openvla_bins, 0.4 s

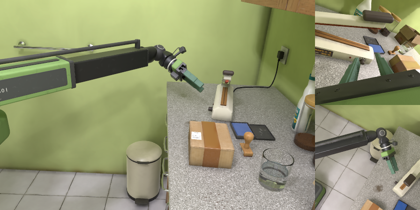R 184 -79 1145, 71 63 -32, -17 -28 -94, 44. Camera 940, 4 -91 -41

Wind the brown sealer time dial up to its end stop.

127 157 141 128 128 127 102
